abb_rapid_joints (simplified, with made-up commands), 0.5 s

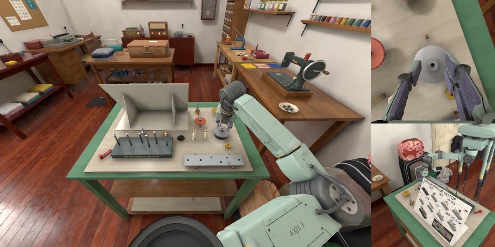R joints 83 84 -73 109 -108 95 51, 703 -287 850, 31 -18 -93, -50 -87 0, 42. Torso joints 579. Camera 238 -14 1315, 73 -12 -67, -16 -99 0
MoveAbsJ [83.4,83.6,-72.9,109.0,-107.6,95.2,50.9], v10, fine, tool0;
g_MoveTo 41.6;
Set_torso [579.0];

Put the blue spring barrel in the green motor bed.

MoveAbsJ [83.8,82.4,-74.7,109.5,-109.2,94.1,51.2], v40, fine, tool0;
